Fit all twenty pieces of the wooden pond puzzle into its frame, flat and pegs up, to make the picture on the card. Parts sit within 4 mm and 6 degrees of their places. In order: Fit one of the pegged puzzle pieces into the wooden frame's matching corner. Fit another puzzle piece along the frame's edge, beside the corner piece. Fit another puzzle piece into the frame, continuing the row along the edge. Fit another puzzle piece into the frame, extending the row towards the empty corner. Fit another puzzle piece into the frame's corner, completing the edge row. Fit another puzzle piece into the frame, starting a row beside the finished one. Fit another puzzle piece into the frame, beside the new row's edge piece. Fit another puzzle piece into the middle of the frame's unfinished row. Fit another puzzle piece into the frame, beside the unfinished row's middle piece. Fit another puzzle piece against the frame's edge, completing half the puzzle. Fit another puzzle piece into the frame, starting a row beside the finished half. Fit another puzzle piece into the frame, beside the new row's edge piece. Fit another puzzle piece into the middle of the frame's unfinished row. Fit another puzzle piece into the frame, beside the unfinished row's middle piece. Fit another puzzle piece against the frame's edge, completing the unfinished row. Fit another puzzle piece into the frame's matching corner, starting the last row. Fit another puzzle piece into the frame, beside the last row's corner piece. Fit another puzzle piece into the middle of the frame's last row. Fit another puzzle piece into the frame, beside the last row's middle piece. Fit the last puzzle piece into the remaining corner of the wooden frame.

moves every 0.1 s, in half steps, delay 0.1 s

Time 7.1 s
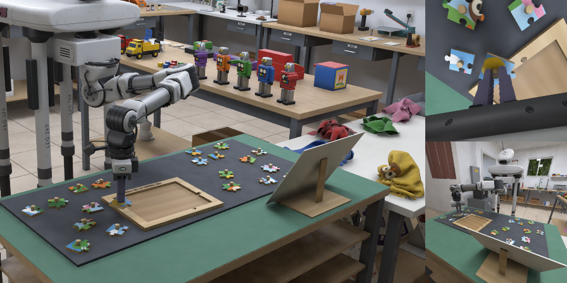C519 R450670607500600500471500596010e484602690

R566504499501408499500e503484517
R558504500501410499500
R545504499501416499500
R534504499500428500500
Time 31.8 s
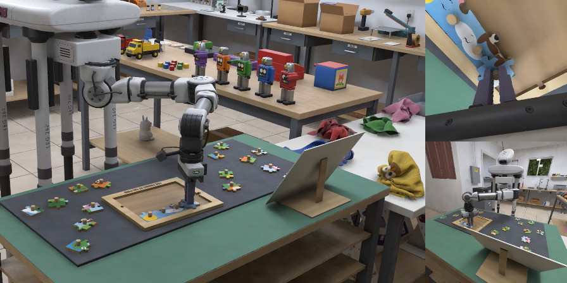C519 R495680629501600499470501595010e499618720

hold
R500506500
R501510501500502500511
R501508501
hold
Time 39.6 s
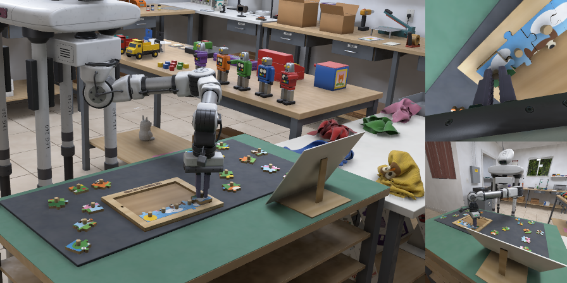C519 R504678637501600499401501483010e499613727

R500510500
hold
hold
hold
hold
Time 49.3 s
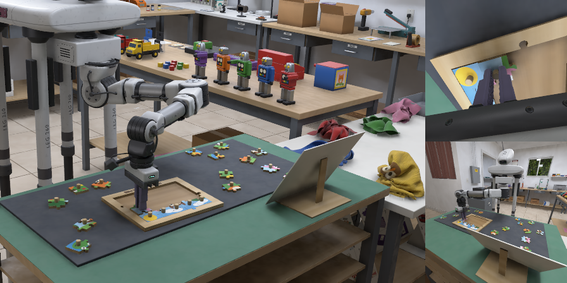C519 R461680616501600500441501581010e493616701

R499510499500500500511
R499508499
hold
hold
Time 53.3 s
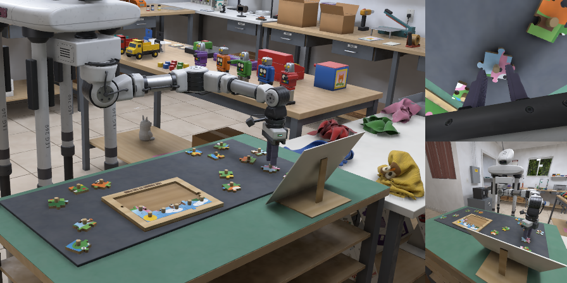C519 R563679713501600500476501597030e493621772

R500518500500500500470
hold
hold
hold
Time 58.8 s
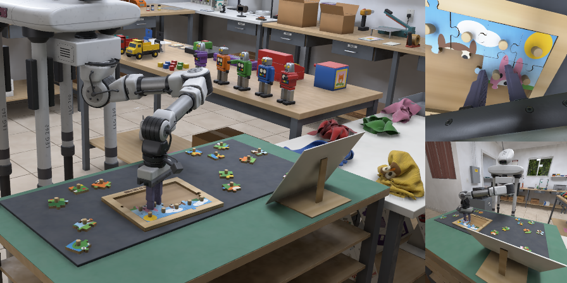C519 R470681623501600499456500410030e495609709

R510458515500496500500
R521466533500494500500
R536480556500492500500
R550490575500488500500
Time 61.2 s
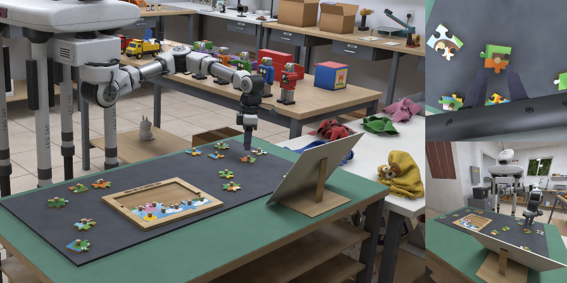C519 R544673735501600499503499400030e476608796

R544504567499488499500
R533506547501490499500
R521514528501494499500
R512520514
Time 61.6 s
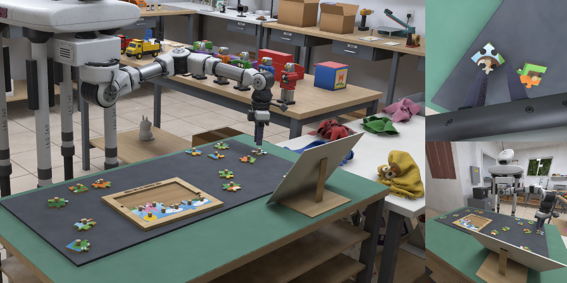C519 R554674750501600499512499401030e476610797

R504516507
R501506501
hold
hold
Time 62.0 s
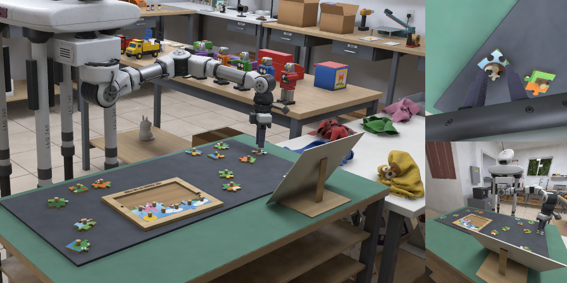C519 R556677753501600499513499401030e476612797

R499520501500500500495
R499536504500500500489
R500534503
R500516500500500500475
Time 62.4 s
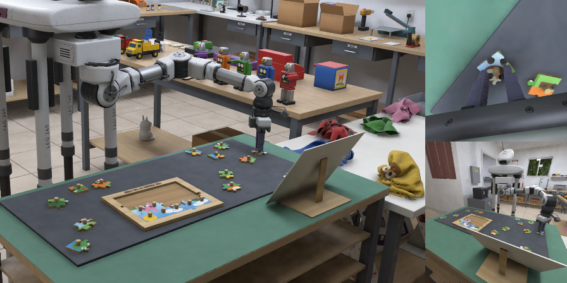C519 R555681753501600499513499401019e476614797

R499506499
R500502500
hold
R500498500
R500482500e499498501
R497462497500502500500
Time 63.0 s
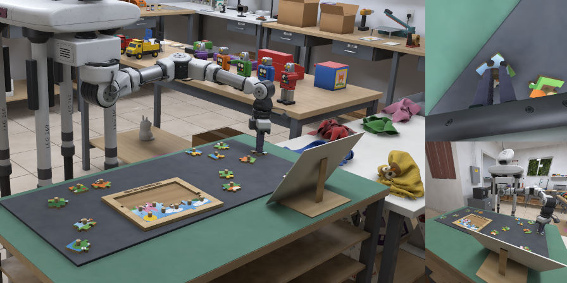C519 R555682753501600499513499401010e476614797

R490452485500518500500
R479456467500536500500
R464468442501552499500
R451480424501564499500
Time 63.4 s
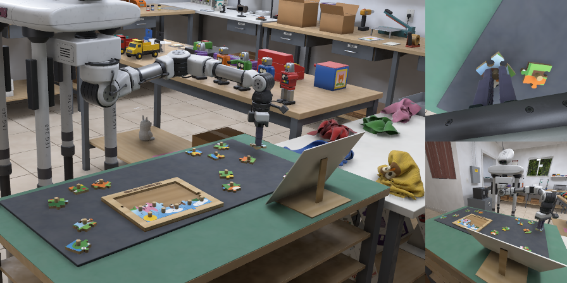C519 R553674749501600499500499400010e475611797

R439488407500570500500
R433492396500570500500
R432494392500570500500
R432496392500570500500
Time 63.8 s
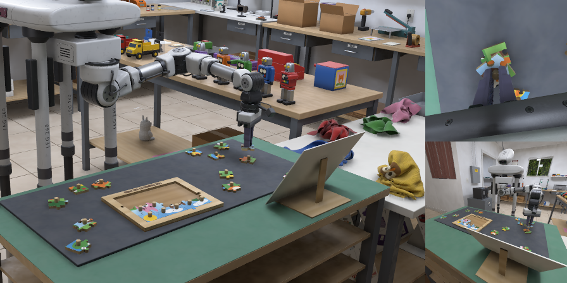C519 R541671730502600500452500412010e477609795

R430496393500570500500
R432496392500570500500
R432496392500570500500
R430500390501570501500
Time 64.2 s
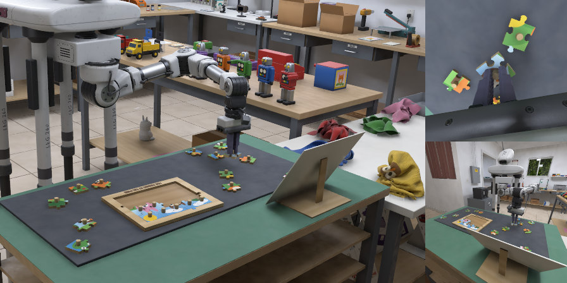C519 R527670707502600500415501448010e483608787

R432500392500570500500
R432500392500568500500
R430500393500568500500
R432502392500570500500
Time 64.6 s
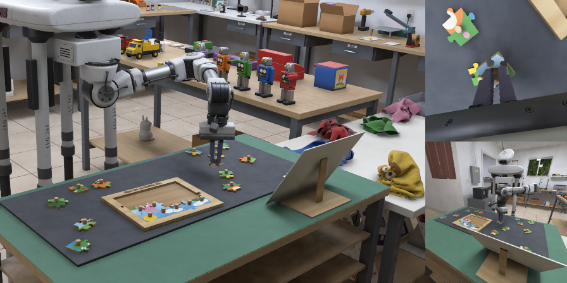C519 R512669683502600500400502497010e492608772

R432504392499570501500
R432506392499570501500
R432506392500570500500
R433504393500570500500e512516388
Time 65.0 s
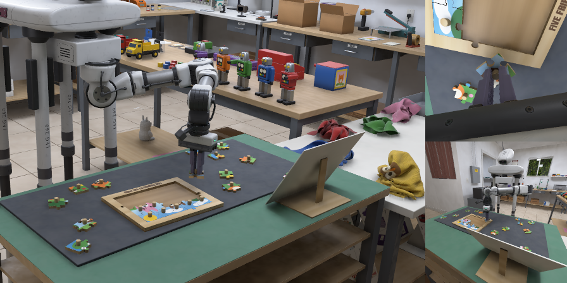C519 R497670660501600500412501547010e498610751

R438504400500570500500
R444506411500568500500
R455504431499562499500
R469504451497554500500
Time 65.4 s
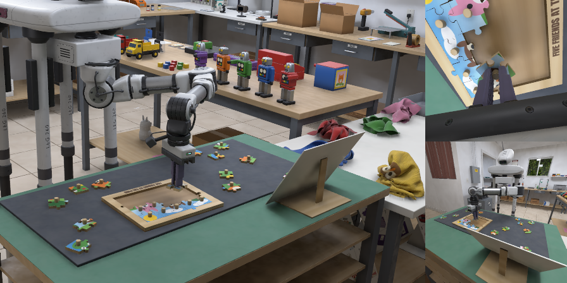C519 R484671638501600500447500585010e499613727

R481510471499536501500
R490518485500520500500
R497526492500508500500
R500528497
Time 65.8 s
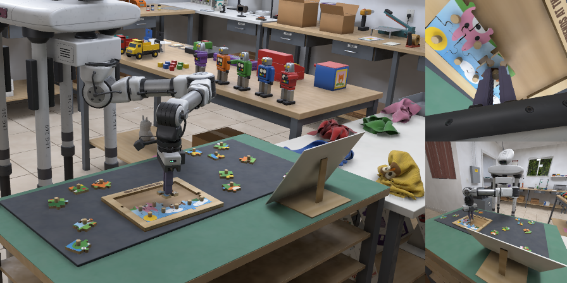C519 R479674631501600500474501596010e499615719

R500520500
hold
hold
hold
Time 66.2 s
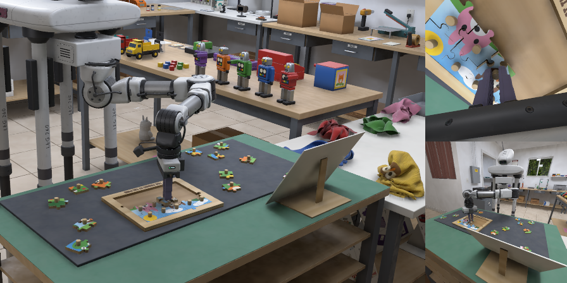C519 R479678631501600499474501597010e499617719

R500504500
R500508500
R500510500
R501510501
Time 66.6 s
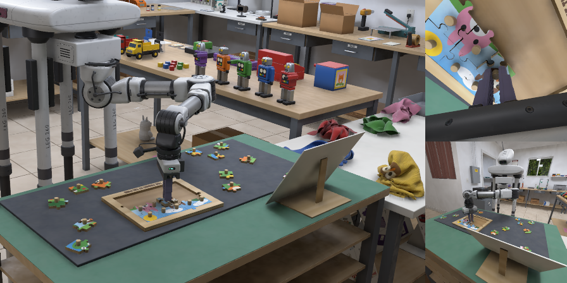C519 R479679631501600499474501597010e499617719

hold
R500502500
hold
hold
R501506499
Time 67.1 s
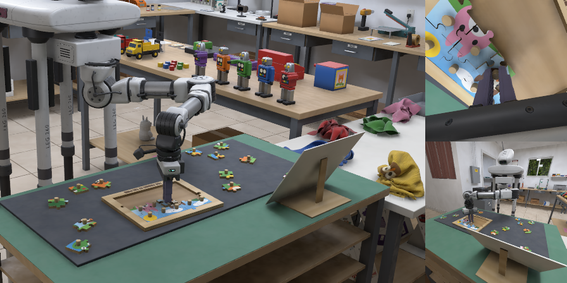C519 R479680631501600500474501597010e499618719

R501512499500500500511
R500510500
hold
hold
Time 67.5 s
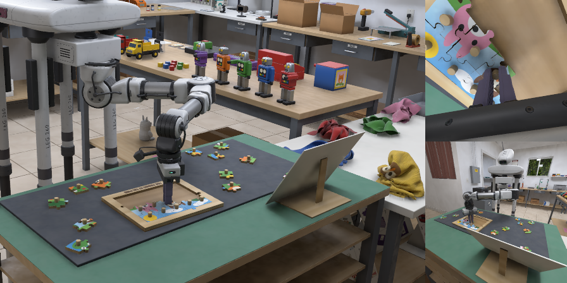C519 R479681631501600500474501597010e499618719

hold
hold
R500496500500500500509
R500480500
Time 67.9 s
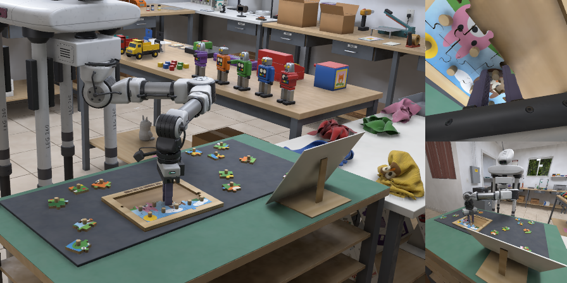C519 R479681631501600500474501597028e499619719

R497464497
R484460488500506500500
R465466476500512500500
R441478461500518500500
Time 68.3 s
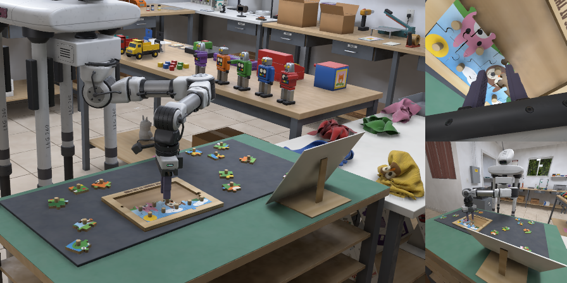C519 R475674628501600499478501598030e498615716

R422488449500522500500
R405494435500524500500
R393496427500524500500
R389498426500524500500
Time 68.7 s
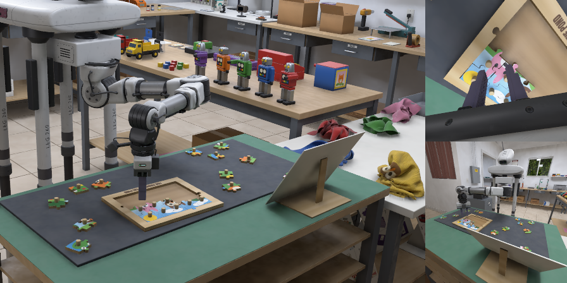C519 R459672617501600499493501600030e494614704

R392502425500524500500
R399506430500524500500
R409508439500522500500
R429506453499520501500
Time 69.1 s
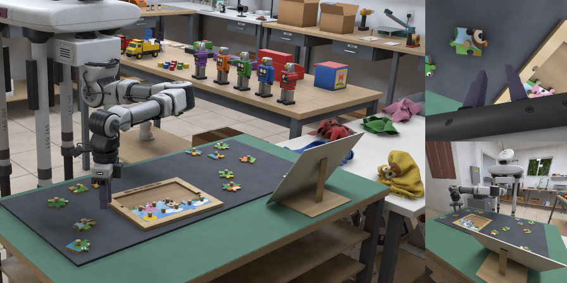C519 R436673601501600500511500599030e482614682

R448506465497518500500
R468514478499512499500
R484520488500508500500
R494516495
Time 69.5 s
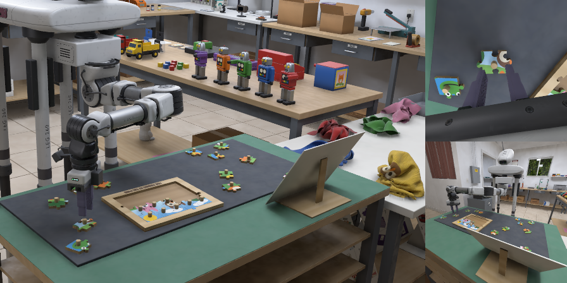C519 R426675595502600500522500598030e473615672

hold
hold
hold
R500518500500500500495
R500536500500500500489
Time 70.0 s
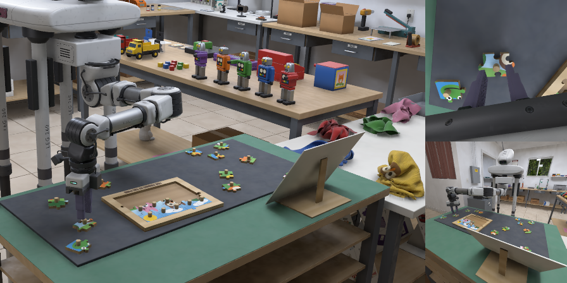C519 R426676594501600500523500597030e473616672

R500534500
R500518500500500500470
hold
hold
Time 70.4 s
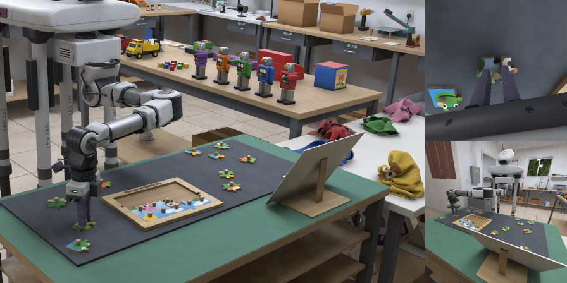C519 R426682594501600500523500597011e473619671

hold
R500498500
R500480500
R503462503500496500500
R514454511500476500500
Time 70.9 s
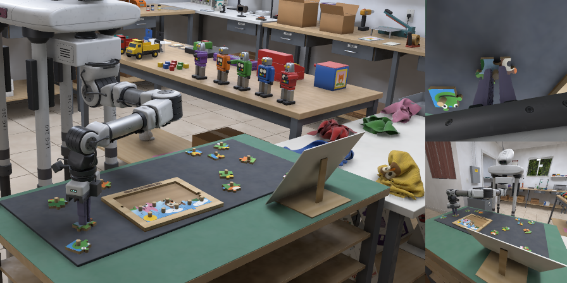C519 R426681594501600500523500597010e473619671

R529456519500452500500
R546466533500428500500e535484541
R562480545500412500500
R578490554500406500500
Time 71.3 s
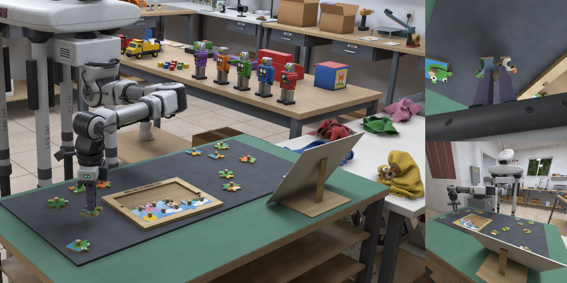C519 R432672598501600499490501600010e477614677

R587492560500404500500
R588494564500404500500
R588496564500404500500
R588500561500404500500
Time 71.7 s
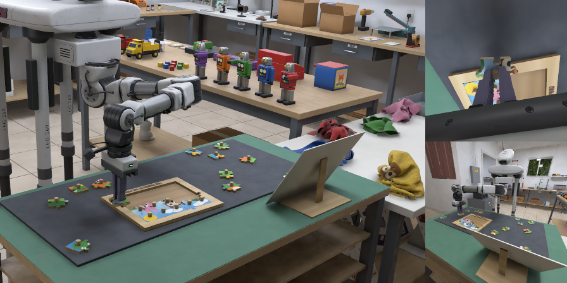C519 R449670611501600499428502570010e488611693

R590502562501404501500
R590504562501404501500
R588506561501402499500e522494581
R581508557501404499500
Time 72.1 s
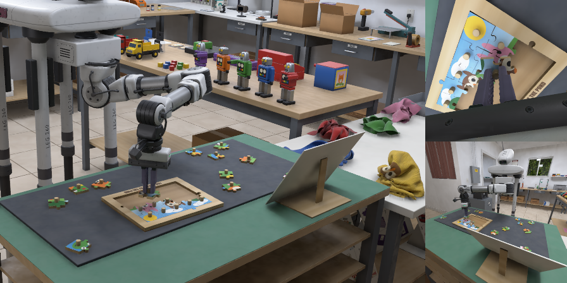C519 R469670624501600499400501506010e495608711

R572508552500406500500
R556506539500414500500
R539504529500426500500
R525510518501448499500
